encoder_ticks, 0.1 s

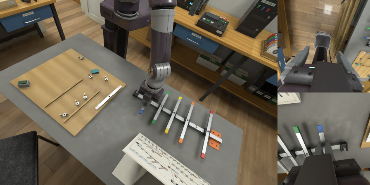R joints 38 42 32 76 0 30 47, 405 -459 51, 0 0 -100, -100 -9 0, 13. L joints -29 10 0 115 0 55 29, 350 25 321, 0 0 -100, 0 -100 0, 94. Torso joints 802. Base. Camera 479 -797 593, -20 54 -81, 82 55 16
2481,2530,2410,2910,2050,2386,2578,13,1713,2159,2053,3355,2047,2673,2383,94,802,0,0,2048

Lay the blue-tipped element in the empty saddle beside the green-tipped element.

2482,2536,2412,2907,2050,2380,2577,0,1713,2159,2053,3355,2047,2673,2383,94,802,0,0,2048
